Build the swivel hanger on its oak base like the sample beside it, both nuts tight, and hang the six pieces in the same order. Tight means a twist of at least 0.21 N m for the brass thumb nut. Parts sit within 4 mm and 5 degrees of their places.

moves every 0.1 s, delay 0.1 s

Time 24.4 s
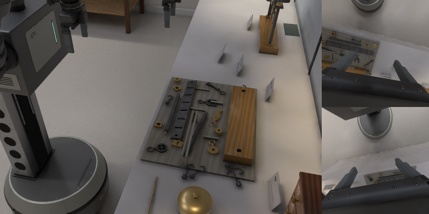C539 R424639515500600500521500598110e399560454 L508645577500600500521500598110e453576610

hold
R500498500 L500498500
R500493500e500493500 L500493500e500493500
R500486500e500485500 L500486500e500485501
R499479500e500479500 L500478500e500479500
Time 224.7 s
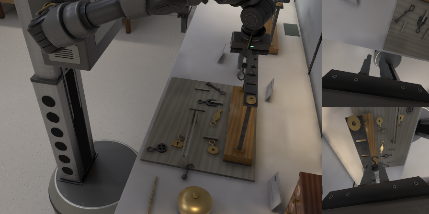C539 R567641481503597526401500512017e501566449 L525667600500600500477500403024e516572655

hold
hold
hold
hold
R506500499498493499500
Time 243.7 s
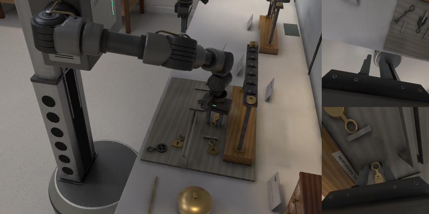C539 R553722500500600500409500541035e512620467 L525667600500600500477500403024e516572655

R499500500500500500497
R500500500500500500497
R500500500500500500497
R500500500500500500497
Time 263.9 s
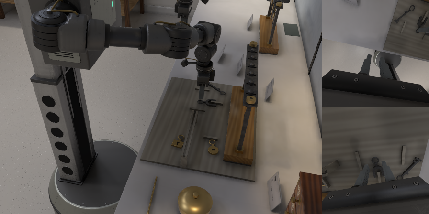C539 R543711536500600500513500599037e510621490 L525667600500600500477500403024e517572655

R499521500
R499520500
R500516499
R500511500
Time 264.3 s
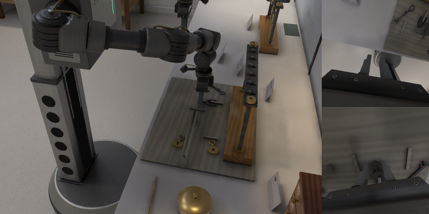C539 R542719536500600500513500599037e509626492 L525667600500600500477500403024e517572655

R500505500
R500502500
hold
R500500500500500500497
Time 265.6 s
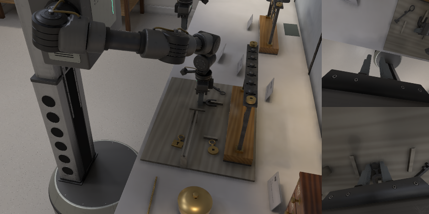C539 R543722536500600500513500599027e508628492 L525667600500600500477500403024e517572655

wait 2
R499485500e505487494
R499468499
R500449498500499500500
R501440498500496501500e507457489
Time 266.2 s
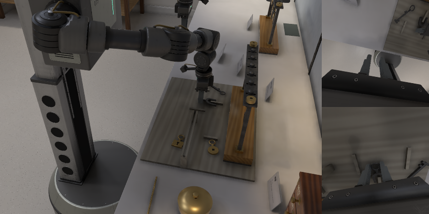C539 R542716536500600500513500599027e510624490 L525667600500600500477500403024e516572655

R503445494500487502500e505453492
R505457489500475502500e504457492
R507472483500461503500e501464493
R509481479499452504500e499467499
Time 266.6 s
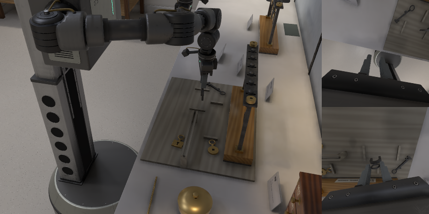C539 R543695533499600500495500600027e512607486 L525667600500600500477500403024e516572655

R510486475498447504500e498471502
R511485475497447504500e497476505
R511486475497446503500
R512486476497446503500
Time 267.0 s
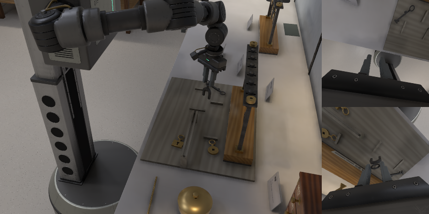C539 R547688524495600495432500574027e511595486 L525667600500600500477500403024e516572655

R512485476496447502500e497482498
R512485476495447501500e498485496
R513485475494447499500e499486490
R513486475491448498500e498485488
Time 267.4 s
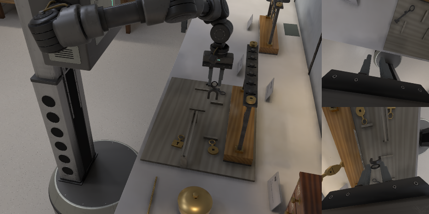C539 R552682514499599487400500508027e510588486 L525667600500600500477500403024e516572655

R513486476486451495500e497485491
R514487478482456490500e497486494
R515487481479461484500e496485496
R514487483478466480500e498491496
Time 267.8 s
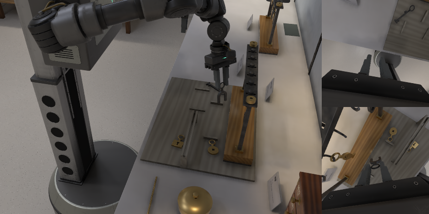C539 R558677505518595475418501443027e509582482 L525667600500600500477500403024e516572655

R514487486479470475500e498493499
R514487488481471472500e499497500
R514486489484472470500e502505495
R513485491487473470500e504512492
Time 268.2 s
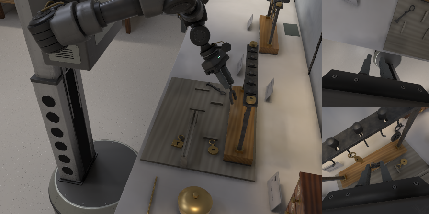C539 R563672499560573467451501413027e509579481 L525667600500600500477500403024e516572655

R511487494491477473500e506519485
R509490496495482479500e505517483
R508495496499492493500e502506473
R509498496502501507500e499496469
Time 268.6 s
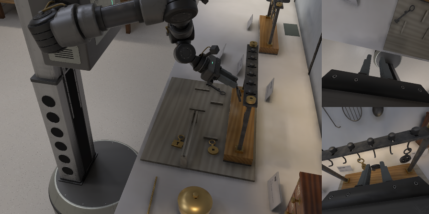C539 R568667496589542483481500402027e510584475 L525667600500600500477500403024e516572655

R508500498503505515500e497491473
R506500499503505514500
R503500500502503509500
hold
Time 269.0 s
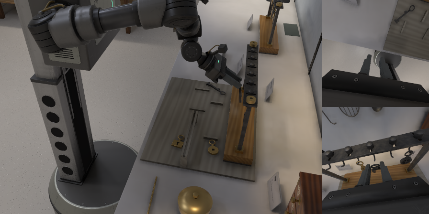C539 R571667495582554482478500402027e510582466 L525667600500600500477500403024e516572655

hold
hold
hold
R505501500
R511501499
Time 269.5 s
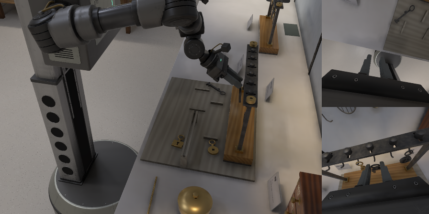C539 R571667495580557481477500403027e509582465 L525667600500600500477500403024e516572655

R514502498
R513503497
R511506498
R509507498e502512493
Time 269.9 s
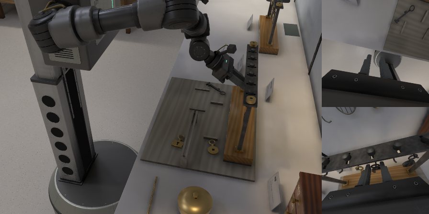C539 R576668494580557481477500403027e510583464 L525667600500600500477500403024e516572655

R506508498e502514491
R504508498e502513493
R502505499e501508495
hold
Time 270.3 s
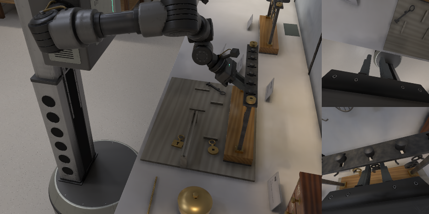C539 R579671493580557481477500403027e511588462 L525667600500600500477500403024e516572655

hold
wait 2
R500500500500500500506
hold
hold
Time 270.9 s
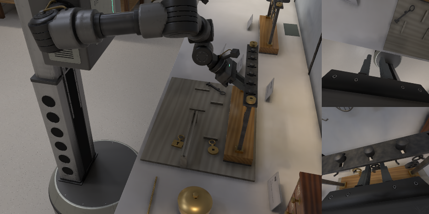C539 R579671493580557481477500403027e511589461 L525667600500600500477500403024e516572655

hold
hold
hold
hold
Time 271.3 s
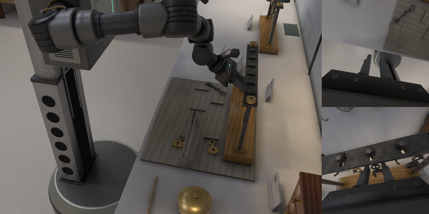C539 R579671493580557481477500403033e511589461 L525667600500600500477500403024e516572655

hold
hold
hold
hold
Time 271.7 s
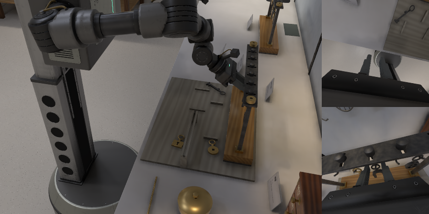C539 R579671493580557481477500403033e511589461 L525667600500600500477500403024e516572655

hold
hold
R489493502500500501500
R479488503498499502500
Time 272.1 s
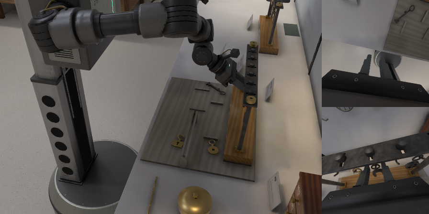C539 R579671493580557481477500403033e511589461 L525667600500600500477500403024e516572655

R474492502492495507500
R475502498485490513504
R479516492478484521500
R482527488473478526500
